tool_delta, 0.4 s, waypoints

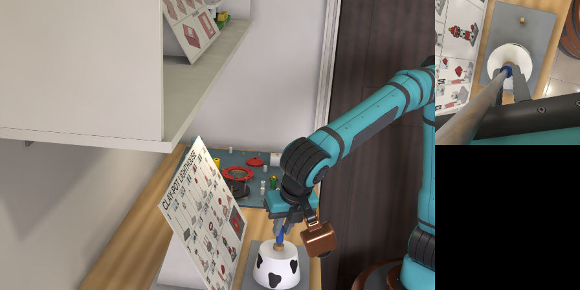R 170 645 1094, -11 93 35, 96 1 28, 16. Camera 1557, 1 37 93, 100 -3 0

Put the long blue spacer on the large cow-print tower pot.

R497501510500500500511
